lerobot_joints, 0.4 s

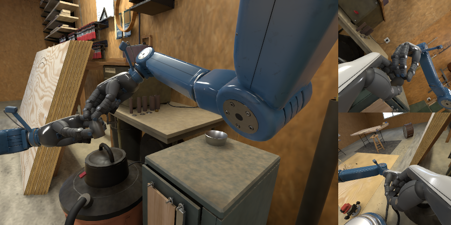R joints 34 13 -41 84 75 -83 3, 595 94 175, -67 26 -69, 53 82 -20, 17, tips 24 44 177, 34 82 178, 9 83 176, -14 61 80, -32 60 72. L joints 4 17 -9 75 118 -70 -18, 592 92 129, -33 -94 5, -94 33 -8, 32, tips 21 -39 177, 33 -93 177, 9 -92 176, -15 -61 80, -31 -59 72. Torso joints 399. Camera 53 -195 345, 96 5 -26, 6 -100 3
{"right_j1.pos": 34.3, "right_j2.pos": 12.8, "right_j3.pos": -40.6, "right_j4.pos": 83.6, "right_j5.pos": 74.8, "right_j6.pos": -83.3, "right_j7.pos": 3.1, "right_grip.pos": 13, "right_thumb_x.pos": 24.2, "right_thumb_y.pos": 44.2, "right_thumb_z.pos": 176.8, "right_index_x.pos": 34.0, "right_index_y.pos": 82.3, "right_index_z.pos": 177.8, "right_middle_x.pos": 9.1, "right_middle_y.pos": 82.9, "right_middle_z.pos": 175.8, "right_ring_x.pos": -14.3, "right_ring_y.pos": 61.4, "right_ring_z.pos": 79.6, "right_little_x.pos": -31.5, "right_little_y.pos": 59.9, "right_little_z.pos": 71.9, "left_j1.pos": 4.5, "left_j2.pos": 16.5, "left_j3.pos": -9.2, "left_j4.pos": 74.9, "left_j5.pos": 117.8, "left_j6.pos": -69.9, "left_j7.pos": -17.7, "left_grip.pos": 24, "left_thumb_x.pos": 21.4, "left_thumb_y.pos": -38.6, "left_thumb_z.pos": 177.0, "left_index_x.pos": 33.5, "left_index_y.pos": -92.8, "left_index_z.pos": 177.1, "left_middle_x.pos": 8.8, "left_middle_y.pos": -91.5, "left_middle_z.pos": 176.2, "left_ring_x.pos": -14.6, "left_ring_y.pos": -61.1, "left_ring_z.pos": 79.6, "left_little_x.pos": -31.2, "left_little_y.pos": -59.5, "left_little_z.pos": 72.5, "t1.pos": 399.1}

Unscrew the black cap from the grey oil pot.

{"right_j1.pos": 36.3, "right_j2.pos": 11.8, "right_j3.pos": -41.6, "right_j4.pos": 79.9, "right_j5.pos": 77.3, "right_j6.pos": -85.8, "right_j7.pos": -0.2, "right_grip.pos": 1, "right_thumb_x.pos": 18.7, "right_thumb_y.pos": 76.5, "right_thumb_z.pos": 164.7, "right_index_x.pos": 30.9, "right_index_y.pos": 67.5, "right_index_z.pos": 172.0, "right_middle_x.pos": 8.8, "right_middle_y.pos": 72.3, "right_middle_z.pos": 172.1, "right_ring_x.pos": -14.5, "right_ring_y.pos": 61.7, "right_ring_z.pos": 79.4, "right_little_x.pos": -31.0, "right_little_y.pos": 59.8, "right_little_z.pos": 71.8, "left_j1.pos": 6.7, "left_j2.pos": 16.9, "left_j3.pos": -10.3, "left_j4.pos": 72.5, "left_j5.pos": 117.9, "left_j6.pos": -73.1, "left_j7.pos": -18.7, "left_grip.pos": 13, "left_thumb_x.pos": 22.3, "left_thumb_y.pos": -71.4, "left_thumb_z.pos": 166.3, "left_index_x.pos": 31.5, "left_index_y.pos": -76.1, "left_index_z.pos": 171.8, "left_middle_x.pos": 8.6, "left_middle_y.pos": -83.3, "left_middle_z.pos": 173.3, "left_ring_x.pos": -14.9, "left_ring_y.pos": -61.6, "left_ring_z.pos": 79.2, "left_little_x.pos": -30.6, "left_little_y.pos": -59.4, "left_little_z.pos": 72.5, "t1.pos": 399.5}
